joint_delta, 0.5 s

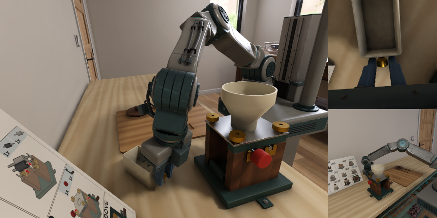R joints -18 57 38 67 -45 72 -61, 600 353 32, 10 -17 -98, -86 -52 0, 20. Torso joints 491. Base. Camera 667 673 342, -22 -90 -39, -96 26 -6

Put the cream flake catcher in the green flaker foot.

R500483505490510523489488 B500500500
